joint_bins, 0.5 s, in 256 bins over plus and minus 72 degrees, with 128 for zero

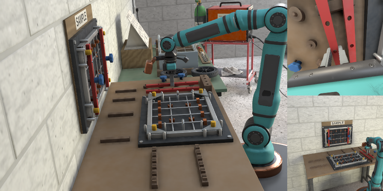R joints 16 -12 120 0 73 -22, 499 -128 44, -1 0 -100, -9 100 0, 22. Camera 380 1728 663, 14 -93 -34, -99 -12 -8

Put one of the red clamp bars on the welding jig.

108 121 126 128 137 148 0
